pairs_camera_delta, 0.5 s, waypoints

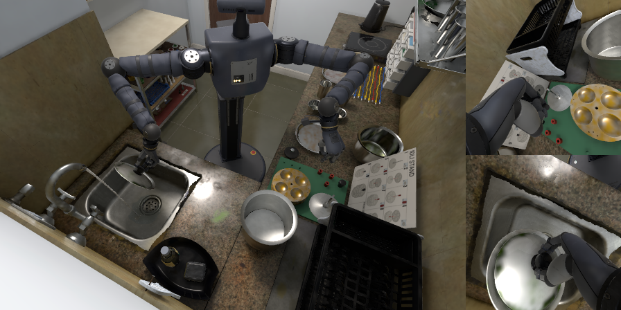R -445 65 1100, -59 80 4, 26 14 96, 31, tips 14 27 124, 24 71 125, 6 75 125, -10 43 56, -22 42 51. L 373 19 959, -1 59 81, -34 -76 55, 0, tips 21 -44 80, 17 -47 124, 6 -44 75, -10 -40 66, -22 -39 60. Base. Camera 1028, 1 -59 -81

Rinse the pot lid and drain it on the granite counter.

R: position x=-28 y=+8 z=+8 rotation rx=+8.9 ry=-19.7 rz=-3.6 grip=-14 thumb thumb_x=+2 thumb_y=+26 thumb_z=-9 index index_x=-2 index_y=-14 index_z=-4 middle middle_x=+0 middle_y=-12 middle_z=-4 ring ring_x=+0 ring_y=+0 ring_z=+0 little little_x=+1 little_y=-1 little_z=+1 | L: position x=+0 y=+0 z=+0 thumb thumb_x=+0 thumb_y=+0 thumb_z=+0 index index_x=+0 index_y=-1 index_z=+1 middle middle_x=+0 middle_y=+0 middle_z=-1 ring ring_x=+0 ring_y=+0 ring_z=+0 little little_x=+0 little_y=+0 little_z=+0 | base forward=+0 left=+0 turn_left=+0.0
